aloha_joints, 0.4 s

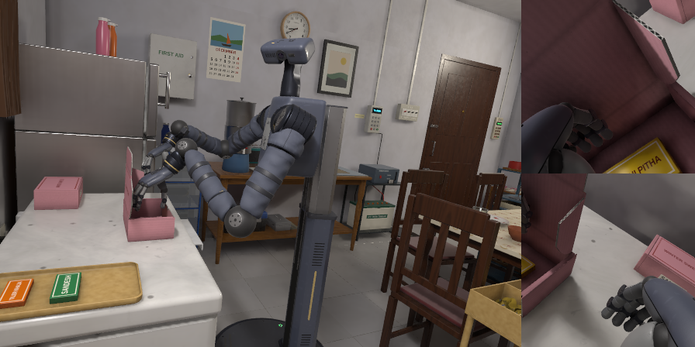R joints 42 44 -42 112 60 -71 26, 517 -130 979, -12 22 -97, 88 47 -1, 49, tips 15 15 124, 21 79 126, 3 79 126, -13 79 122, -27 81 109. L joints 23 12 -33 118 -6 -106 48, 502 121 933, 1 -1 -100, -95 -30 -1, 66, tips 15 -6 124, 21 -87 125, 4 -87 126, -13 -87 122, -27 -87 109. Torso joints 742. Base. Camera 313 1218 1281, -15 -97 -19, -99 13 10
[0.406, 0.215, -0.581, 2.054, -0.097, -1.851, 0.842, 0.69, 0.015, -0.006, 0.124, 0.021, -0.087, 0.125, 0.004, -0.087, 0.126, -0.013, -0.087, 0.122, -0.027, -0.087, 0.109, 0.731, 0.760, -0.728, 1.949, 1.054, -1.244, 0.448, 0.51, 0.015, 0.015, 0.124, 0.021, 0.079, 0.126, 0.003, 0.079, 0.126, -0.013, 0.079, 0.122, -0.027, 0.081, 0.109, 0.742, 0.000, 0.000, 0.000]

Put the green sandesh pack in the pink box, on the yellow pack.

[0.342, 0.410, -0.428, 2.230, 0.082, -1.882, 0.804, 0.69, 0.015, -0.006, 0.124, 0.021, -0.087, 0.125, 0.004, -0.087, 0.126, -0.013, -0.087, 0.122, -0.027, -0.087, 0.109, 0.731, 0.760, -0.728, 1.949, 1.056, -1.244, 0.447, 0.51, 0.015, 0.015, 0.124, 0.021, 0.079, 0.126, 0.004, 0.079, 0.125, -0.013, 0.079, 0.122, -0.027, 0.082, 0.109, 0.742, 0.000, 0.000, 0.000]
